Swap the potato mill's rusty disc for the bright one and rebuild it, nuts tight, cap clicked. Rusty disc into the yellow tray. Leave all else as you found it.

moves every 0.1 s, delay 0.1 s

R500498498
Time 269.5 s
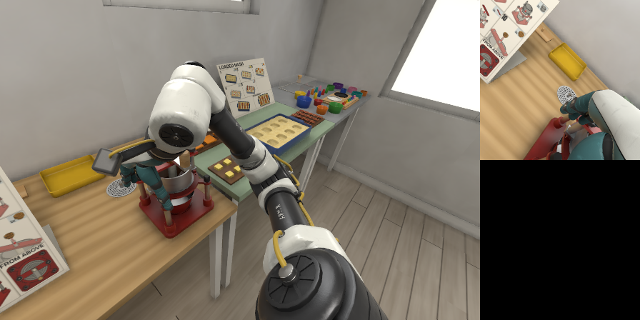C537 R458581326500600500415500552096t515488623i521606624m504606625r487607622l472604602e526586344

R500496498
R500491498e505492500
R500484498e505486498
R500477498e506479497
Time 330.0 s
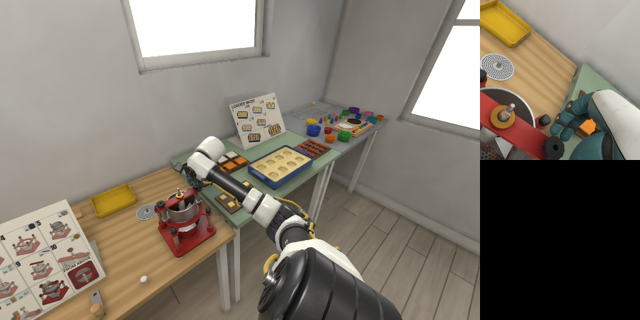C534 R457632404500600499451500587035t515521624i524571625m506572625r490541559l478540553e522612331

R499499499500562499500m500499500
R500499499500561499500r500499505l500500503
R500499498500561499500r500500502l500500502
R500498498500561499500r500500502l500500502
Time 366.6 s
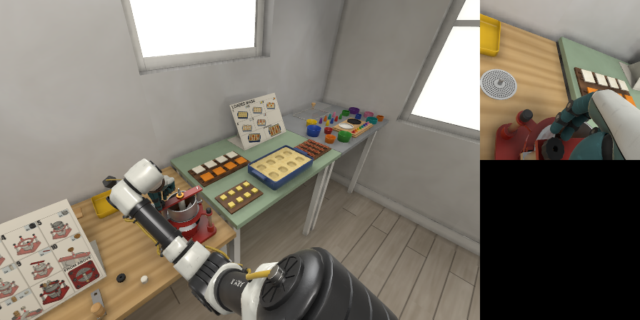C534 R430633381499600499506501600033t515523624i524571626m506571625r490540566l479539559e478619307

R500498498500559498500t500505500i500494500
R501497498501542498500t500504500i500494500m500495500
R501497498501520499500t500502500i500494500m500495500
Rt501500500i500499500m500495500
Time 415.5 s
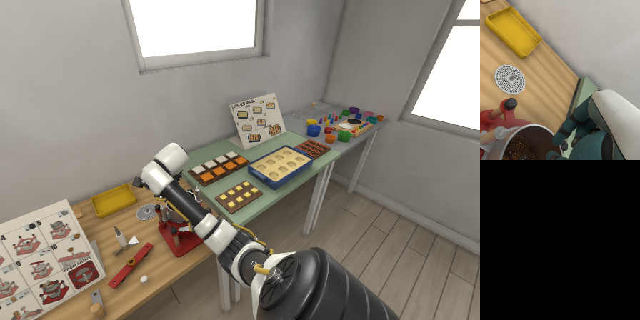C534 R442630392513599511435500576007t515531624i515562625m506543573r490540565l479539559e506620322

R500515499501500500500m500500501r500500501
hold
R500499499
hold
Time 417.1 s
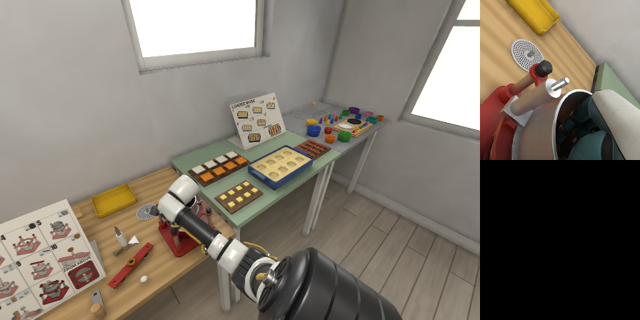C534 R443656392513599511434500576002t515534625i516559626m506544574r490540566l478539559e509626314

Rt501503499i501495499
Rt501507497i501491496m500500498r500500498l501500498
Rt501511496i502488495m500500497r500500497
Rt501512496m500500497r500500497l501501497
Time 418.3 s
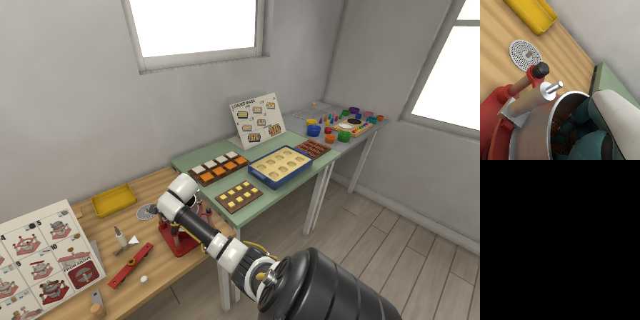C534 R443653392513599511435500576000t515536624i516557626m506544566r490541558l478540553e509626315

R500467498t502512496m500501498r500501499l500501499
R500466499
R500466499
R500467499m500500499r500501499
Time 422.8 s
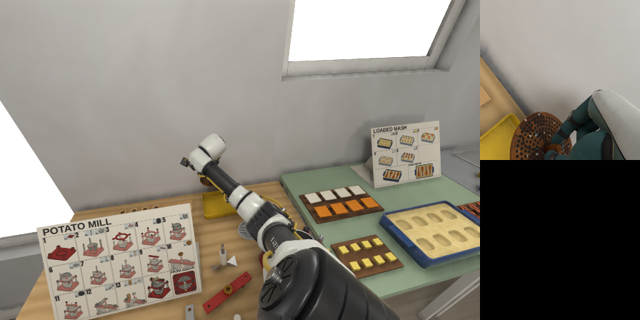C534 R469636424515599507453501588000t516536624i517557626m506545563r490543556l478542551e518607335

hold
R506506499501504500500
R512517500501509500500
R517534501501513500500
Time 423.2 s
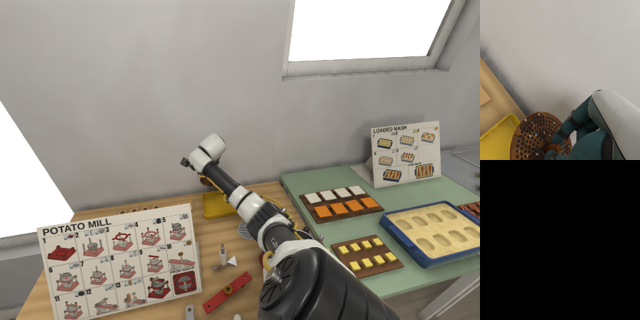C534 R470638424515599508456500590000t516536624i517557626m506545563r490543556l478542551e519609334

R518544502502513501500
R514555501502510500500
R508556500501506500500
R502550498
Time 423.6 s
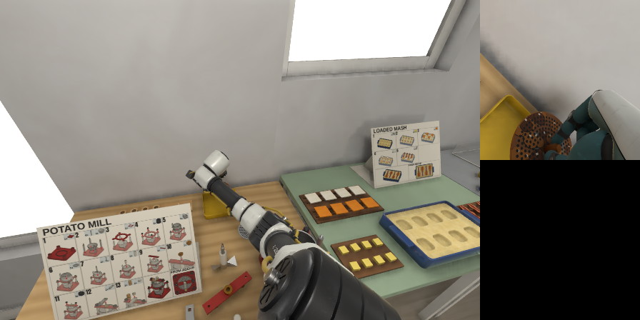C534 R476657425516598507471498596000t516536624i517557626m506545563r490543556l478542551e517614329

R500541498
R499531498
R500523498
R500518498t501512496i502487495
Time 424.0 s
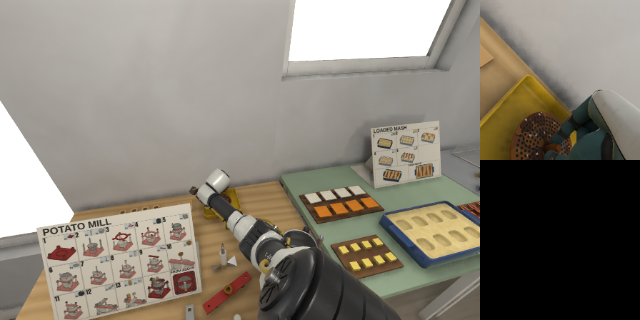C534 R476674425516599506472499596000t516536624i517557626m506545563r490543556l478542551e511616327

R500515498501500500500
R500509498
hold
hold
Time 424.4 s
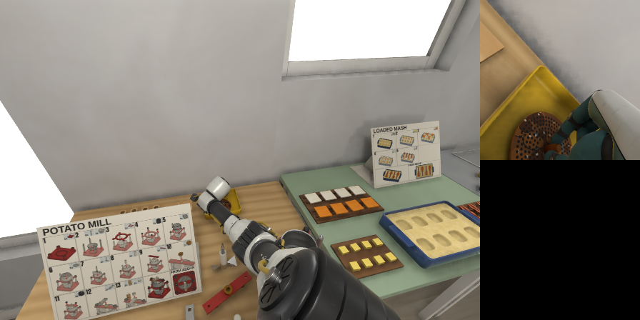C534 R476680425516598507472498596000t516536624i517557626m506545563r490543556l478542551e509616326

hold
hold
hold
R500496498
hold
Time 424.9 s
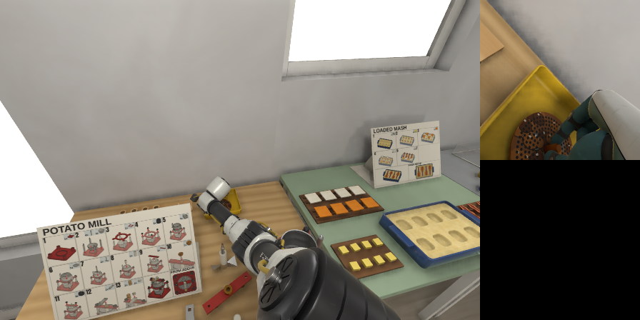C534 R476680425516598507472498596000t516536624i517557626m506545563r490543556l478542551e509616326

hold
hold
Rt500506498i500493498
R500497499500499500500t501500500i500499500
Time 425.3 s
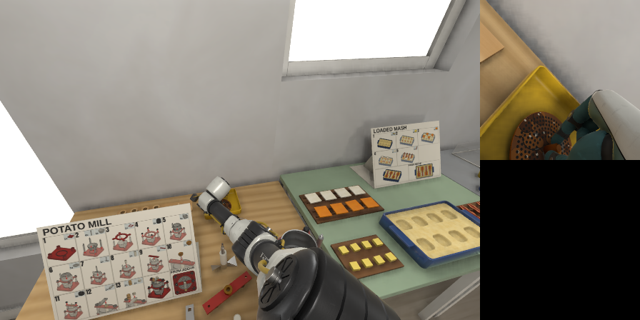C534 R476680425516598507472498596000t516536624i517557626m506545563r490543556l478542551e509616326

Rt500498500i500502500
Rt500496500i500504500
Rt499495500i499506500m500500502r500499502l500499501
R501496498i499505500m500497504r500500504l500500503
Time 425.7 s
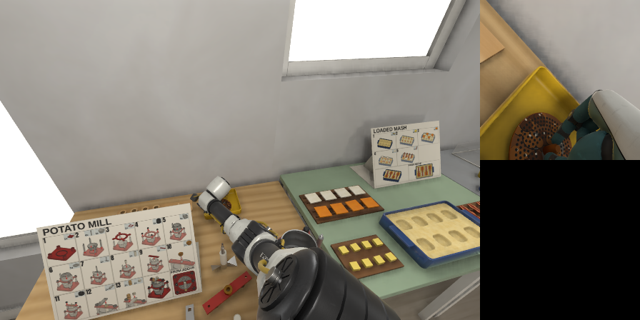C534 R476679425516598507471498596004t516533624i517559626m506545563r490543556l478542551e509616327

R501489498t499498500m500500505r500499504l500499504
R501479498m500500504
R500466498m500502505r501497504l501498504
R501457497m500500506r500498504
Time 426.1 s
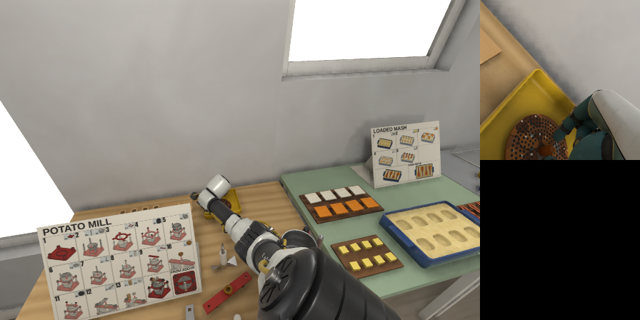C534 R476674425516598507471498596010t515529624i516565626m506544568r490542561l478540555e513616327

R502445498500502500500r500499505l501499503
R504438496500506500500m500499503r500500502
R510436493500515500500r500500502
R517442489499524500500l500500501
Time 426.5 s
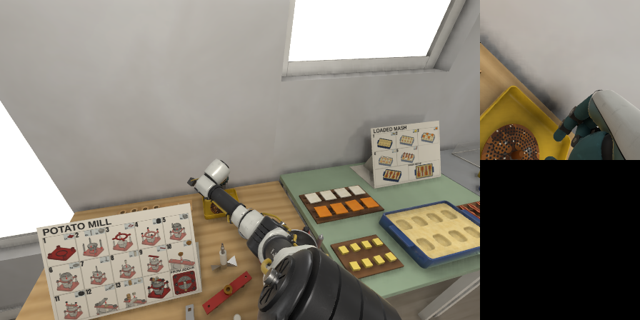C534 R477653424516598507476497597010t515529624i516565626m506544574r490540565l479539559e521613330

R522451487499530500500
R523461486499531500500
R518479489499525500500
R512493493500517499500
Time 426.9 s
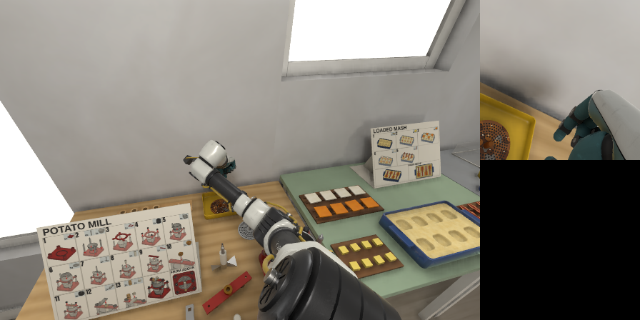C534 R485636419517599500514498599010t515529624i516565626m506543574r490540566l478539560e522609333

R506500496500509499500
hold
hold
hold
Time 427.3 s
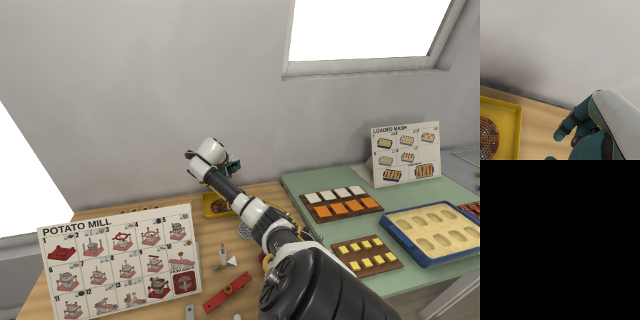C534 R488636418517598498525498597010t515529624i516565626m506543574r490540566l478539560e521610333

hold
hold
R499499499
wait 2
R500498498
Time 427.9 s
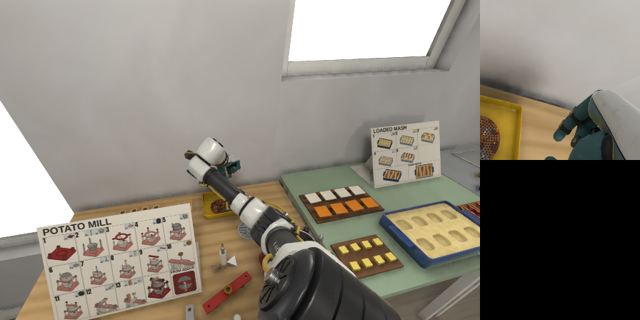C534 R487636418517598498525498597010t515529624i516565626m506543574r490540566l478539560e520610333

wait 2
B497503500
B489510501
B480520502
B474525502
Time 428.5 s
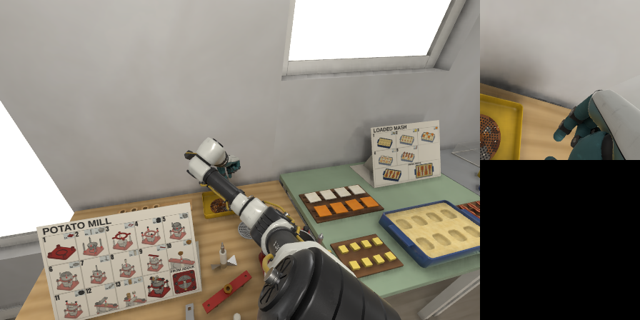C534 R488637417518598497525498597010t515529624i516565626m506543574r490540566l478539560e522610328

B476523502
B484515501
hold
hold
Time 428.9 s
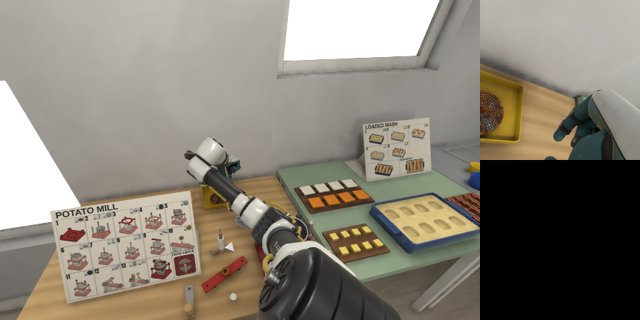C533 R487634420517599499525497597010t515529624i516565626m506543574r490540566l478539560e519610337

hold
hold
hold
hold
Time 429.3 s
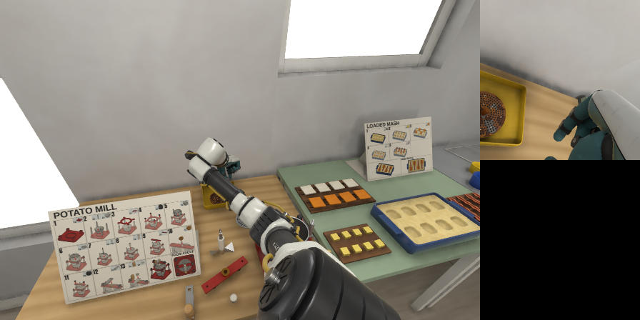C534 R488637418517598497525498597010t515529624i516565626m506543574r490540566l478539560e521610331

hold
hold
hold
hold
